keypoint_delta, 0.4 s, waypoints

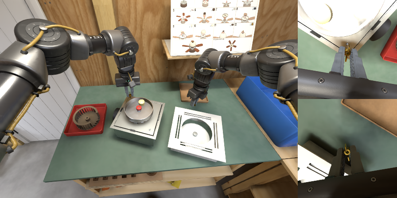R 255 580 507, 0 100 1, 80 0 60, 13. L -98 493 497, 0 100 0, -99 0 -13, 13. Base. Head 0 47. Camera 649, 0 73 68, 100 0 0

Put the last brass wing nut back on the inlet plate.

R435448451520499498480500497 L500500500512500502487500498 B499500500
